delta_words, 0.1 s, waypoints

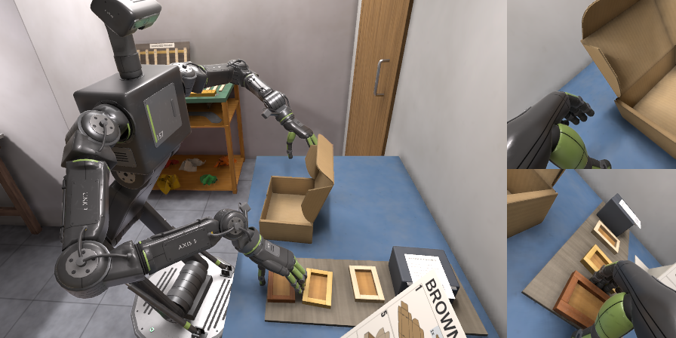R 25 673 512, 2 100 -9, 100 -3 -9, 76, tips 15 2 125, 21 92 126, 4 93 125, -12 94 122, -28 95 107. L 138 584 977, 2 97 -25, -86 15 49, 70, tips 15 -4 124, 21 -89 126, 4 -89 125, -12 -90 122, -27 -90 109. Base. Camera 694, -3 54 84, 100 6 0

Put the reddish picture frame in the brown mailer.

R down 2 tipaway 0 open 2t500498500i500501500m500498500r500499500l500497501 L right 1 down 1 near 1 tipaway 0 close 1t500500500i500500500m500500500r500500500l500498500 B500500500
